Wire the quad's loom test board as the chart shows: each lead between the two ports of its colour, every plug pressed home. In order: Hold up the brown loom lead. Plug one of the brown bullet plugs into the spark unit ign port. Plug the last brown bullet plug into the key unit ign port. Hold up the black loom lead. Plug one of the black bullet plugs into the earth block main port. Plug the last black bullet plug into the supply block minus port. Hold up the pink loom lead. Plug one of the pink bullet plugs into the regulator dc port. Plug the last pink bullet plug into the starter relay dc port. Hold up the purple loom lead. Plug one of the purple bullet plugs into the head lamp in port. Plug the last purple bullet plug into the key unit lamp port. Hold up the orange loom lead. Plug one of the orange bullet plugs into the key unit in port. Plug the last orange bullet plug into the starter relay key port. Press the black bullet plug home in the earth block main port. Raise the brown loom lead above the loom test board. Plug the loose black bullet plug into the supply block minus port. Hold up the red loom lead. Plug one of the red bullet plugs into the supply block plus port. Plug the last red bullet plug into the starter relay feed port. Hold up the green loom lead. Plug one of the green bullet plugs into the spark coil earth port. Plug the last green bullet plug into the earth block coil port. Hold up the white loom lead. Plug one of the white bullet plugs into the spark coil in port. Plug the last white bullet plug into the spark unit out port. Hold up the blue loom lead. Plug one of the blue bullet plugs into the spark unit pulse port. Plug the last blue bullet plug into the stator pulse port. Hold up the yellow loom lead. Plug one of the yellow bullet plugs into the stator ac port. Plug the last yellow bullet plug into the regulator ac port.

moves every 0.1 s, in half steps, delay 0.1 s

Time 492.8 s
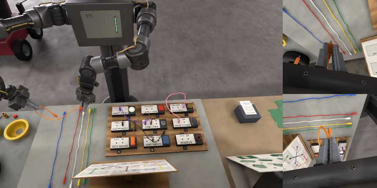C552 R366685372537593509476500597002e315610422 L417712383472591468574500433010e495631405

R517500511488472505500 L500594500e491560509
R530500519480452506500 L502594502e493562511
R540498524477434508500 L502594504e493564513
R547500528473424511500 L502592502
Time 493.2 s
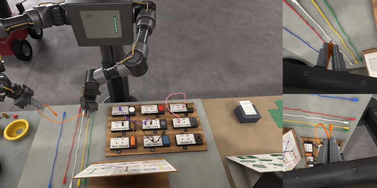C552 R371685376530595507448510585002e317608421 L417732383472591468575500433010e493644407

R549500528473418512500 L500592500
R549500530475414512500 L500578500
R549500530479414514500e540470476 L500562502
R549498530481414514500e548470474 L500544502
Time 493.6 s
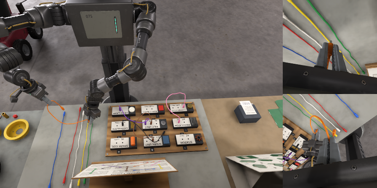C552 R381686382518598504408515537002e323603417 L417748383472591468574500433010e491655411

R551498530485414513500e552470473 L502532502
R551498530487414513500e558472473 L502518500
R547498526489420515500
R544494524493436513500
